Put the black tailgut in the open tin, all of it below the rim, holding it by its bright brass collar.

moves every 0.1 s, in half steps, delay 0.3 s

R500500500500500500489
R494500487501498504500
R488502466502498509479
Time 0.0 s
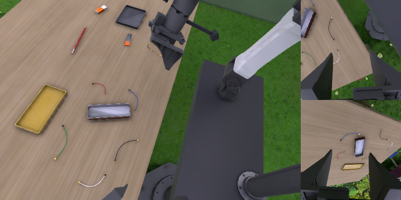C558 R527616357461588472502470404075 L509616260507589546573526437075

R480508437505494516500
R476518409508490519468
R472528392510488523500
R470536386510488523462
R473548386510488523500
R475560389513488520489
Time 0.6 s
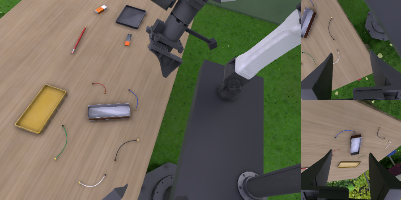C558 R524617348456585472507473404071 L509616260507589546573526437075

R478570392516488520500
R478578392518488519500
R482582404518490519500
R486578419517490518500
R491566441514492514500
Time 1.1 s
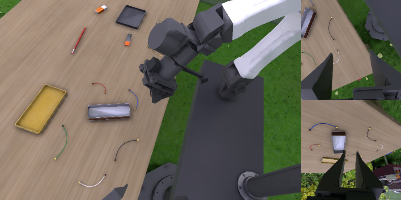C558 R517627324445580475519483403022 L509616260507589546573526437075

R496552460510494510500
R500536477507498505500
hold
hold
R506510501
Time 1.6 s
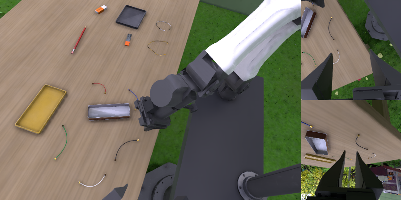C558 R513640308436574479527496404022 L509616260507589546573526437075

hold
R498514494500498500500
R487522480497496500500
R480534475496492498500
R477546475496490498500
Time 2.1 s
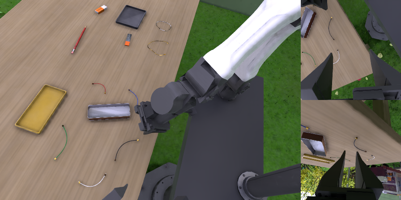C558 R514642306436574480527498404022 L509616260507589546573526437075

R478544479
R483538485496496501500
R489528493
R494522499
R501520504
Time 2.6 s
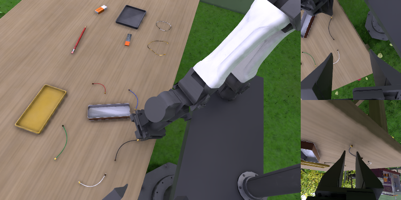C558 R511650303438575476531496405022 L509616260507589546573526437075

R505520506502500496500
R508518507
hold
hold
R507512505502500496497
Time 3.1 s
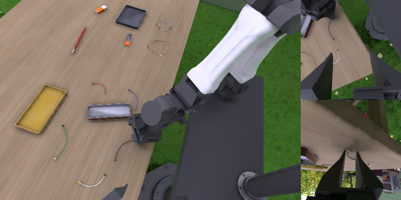C558 R510653302437574475532494405022 L509616260507589546573526437075

hold
R507512505502500496497
hold
R507512505502500496497
hold
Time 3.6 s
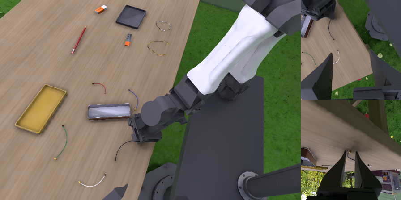C558 R510653302437574475532495405016 L509616260507589546573526437075

R507512505502500496497
hold
R507512505502500496497
hold
R505512503502500496497
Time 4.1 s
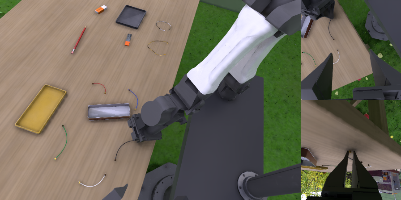C558 R510653302437574475532495405009 L509616260507589546573526437075

hold
hold
R505512503502500496507
hold
hold
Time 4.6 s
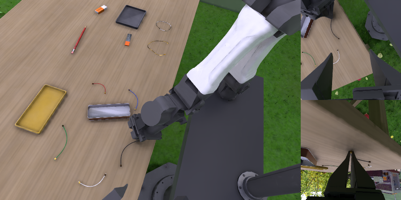C558 R510653302437574475531495405004 L509616260507589546573526437075

hold
hold
hold
hold
hold
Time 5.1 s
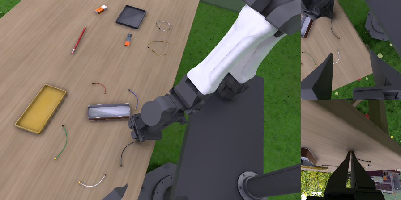C558 R510653302437574475531495405004 L509616260507589546573526437075

hold
R499486498500500500500
R491460495497500502500
R478430497495508504500
R466408499497518505500
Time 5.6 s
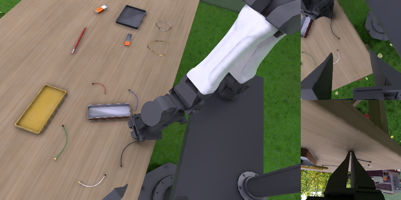C558 R510653302437574475532495405004 L509616260507589546573526437075

R458406502495530507500
R459418507495538504500
R464440513496540501500
R468454518497542500500
R469462519498542501500
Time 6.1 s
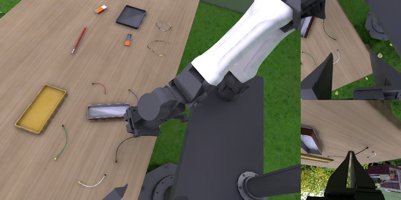C558 R505641302434573481521494403004 L509616260507589546573526437075

R469470525500544500500
R466476527502542499500
R464478532502542499500
R461478534500542500500
R457478536500542500500
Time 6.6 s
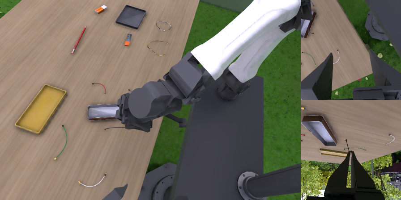C558 R499632306432573500492492401004 L509616260507589546573526437075

R453484540500540500500
R451490541500534500500
R453496535
R460500524501510502500
R473502514
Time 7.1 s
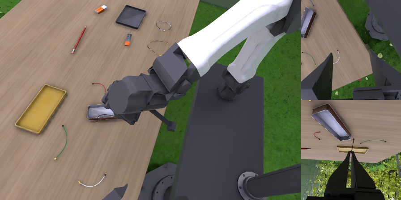C558 R491628312435573519464492407004 L509616260507589546573526437075

hold
hold
hold
hold
hold
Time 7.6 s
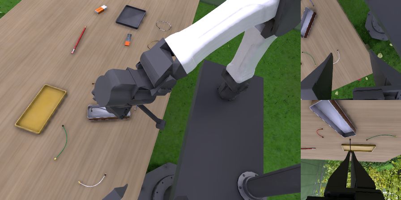C558 R486628316436573523458492409004 L509616260507589546573526437075

R497514505500502500500
R500530510
R504546515502502499500
R509558521
R511556527
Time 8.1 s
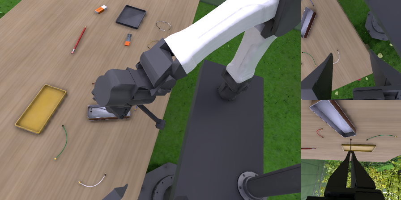C558 R486629316436573523458491410004 L509616260507589546573526437075

R513548533502500499500
R514540537500500500500
R517534540
R517532540
R514532537
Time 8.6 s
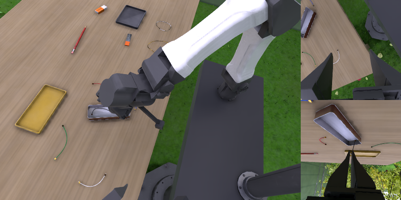C558 R487637321436573524457492410004 L509616260507589546573526437075

R512540531500498503500
R514548524500498500500
R511548517
R509548511
R507542509
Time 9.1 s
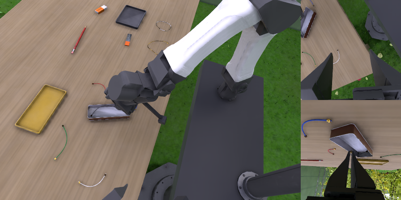C558 R491646329436573524458493410004 L509616260507589546573526437075

R509534508
hold
hold
R504510502
hold
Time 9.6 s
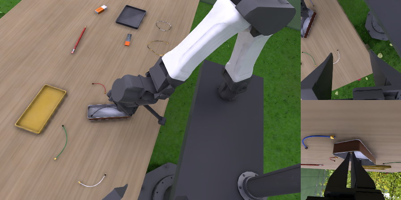C558 R491653330436573524458493410004 L509616260507589546573526437075

R504510502500500497510
R504510502500500497508
hold
hold
R502506503
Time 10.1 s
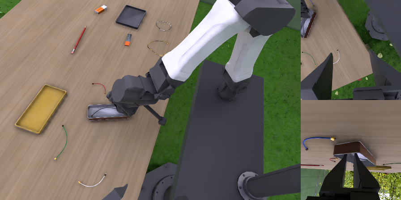C558 R492653330436573524458493410014 L509616260507589546573526437075

R497484500498500501500
R495458497497500502500
R501428492
R508402484495500504528
R525392477495502504500
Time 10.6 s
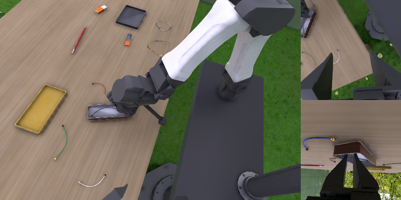C558 R492653330436573524458493410012 L509616260507589546573526437075

R549400471496500501500
R570426469498500497500
R577452472499500496500
R564470477
R548484487
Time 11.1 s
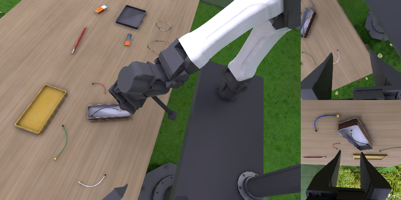C558 R498636327437574522458491410040 L509616260507589546573526437075

R532494495
hold
R510500503502500499500
hold
R507498502
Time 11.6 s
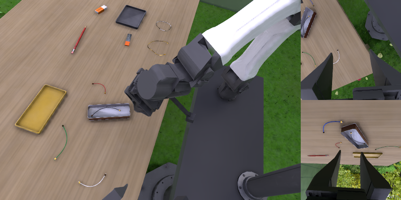C558 R508631323438575522458491410040 L509616260507589546573526437075

hold
hold
hold
hold
hold
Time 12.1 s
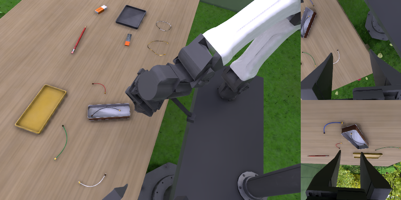C558 R508631323438576522458492410040 L509616260507589546573526437075

hold
hold
hold
hold
hold
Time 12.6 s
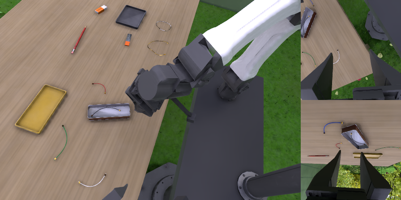C558 R508631323438576522458492410040 L509616260507589546573526437075

done
